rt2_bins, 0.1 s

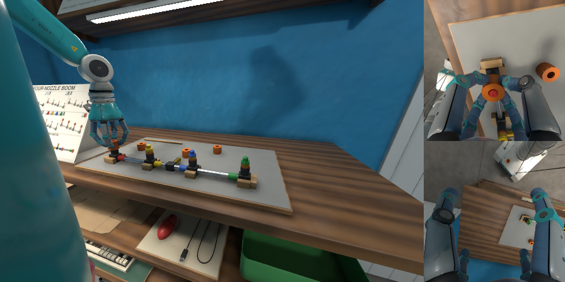R 418 -21 360, 0 0 -100, 0 100 0, 126, tips 0 -73 123, 72 0 123, 0 72 123, -72 0 123. L 200 601 79, 0 1 -100, 39 92 1, 24, tips 0 17 123, 19 0 122, 0 -20 123, -18 0 122. Base. Head 47 19. Camera 140 68 234, 64 69 -33, 73 -68 0

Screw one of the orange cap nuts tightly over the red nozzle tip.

0 128 128 128 128 128 128 0 128 128 128 128 128 128 128 128 128 128 128 128 128 128 127 128 127 92 237 128 128 128 128 127 128 128 128 128 128 128 129 128 128 128 128 128
